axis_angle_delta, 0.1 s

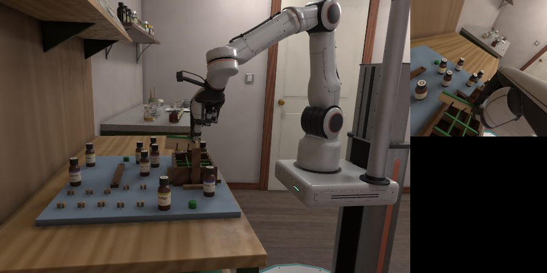R 525 16 152, 11 -6 -99, 5 -100 7, 0, tips 22 55 176, 24 74 178, 9 64 89, -14 60 80, -31 59 72. Base. Camera 626 1004 365, -13 -97 -21, -99 13 2

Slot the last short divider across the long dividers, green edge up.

position: -3.0 -1.3 -0.5; rotation: 0.00 0.13 -0.99 7.1; gripper: 0.0; thumb: 0.2 1.5 -0.5; index: 0.2 -1.6 -0.6; middle: 0.0 0.0 0.0; ring: 0.0 0.0 0.0; little: 0.1 0.0 0.1
base: 0.0 0.0 0.0
